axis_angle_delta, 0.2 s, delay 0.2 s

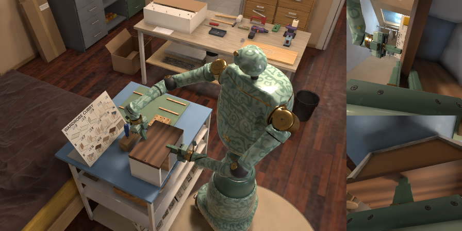R 503 -316 211, -16 26 -95, -85 -53 -1, 0. L 412 -192 188, 53 -85 1, 1 -1 -100, 16. Base. Camera 1001 823 1562, -38 -62 -69, -85 52 0

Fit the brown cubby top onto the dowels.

right position: -0.1 0.1 -1.7; gripper: 0.0
left position: 0.0 0.0 -1.8; rotation: 0.15 0.99 -0.01 0.6; gripper: 0.0
base: 0.0 0.0 0.0
